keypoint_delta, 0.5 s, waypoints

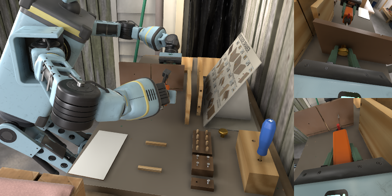R 64 463 899, 15 47 87, 99 0 -17, 42. L 102 455 1119, -14 50 -85, -99 0 17, 30. Base. Camera 551, 0 46 89, 100 0 0

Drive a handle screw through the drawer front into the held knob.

R500501507511499499491499502 L500500500529500495470500505 B500500500
